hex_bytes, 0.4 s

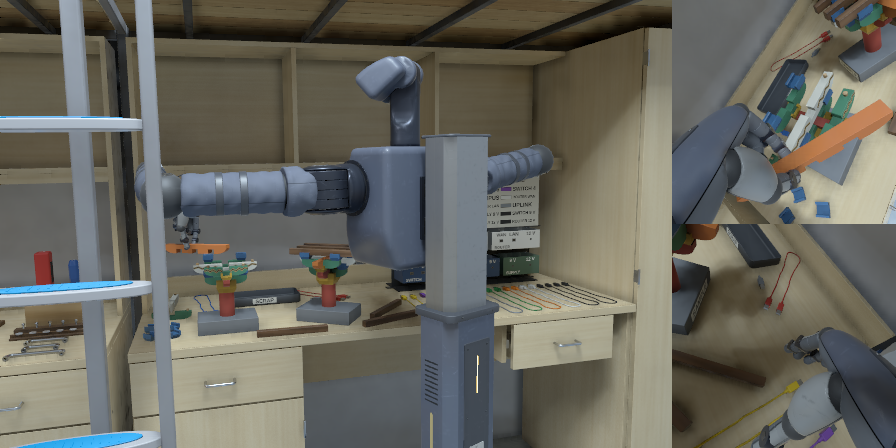R 236 322 1767, -6 96 -27, -77 12 63, 96, tips 15 -12 123, 21 106 124, 4 106 125, -13 107 122, -28 104 102. L -403 215 1478, 7 100 -3, -37 0 -93, 5, tips 16 -33 125, 16 -61 125, 7 -45 63, -10 -43 56, -22 -42 51. Base. Camera 478, 0 11 99, 100 2 0

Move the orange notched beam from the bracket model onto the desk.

8008008008008008000008008008008008008008008008008008008008008008007879BE7FF8447E8455FFF800800800800800800800800800800800800800800800800800800
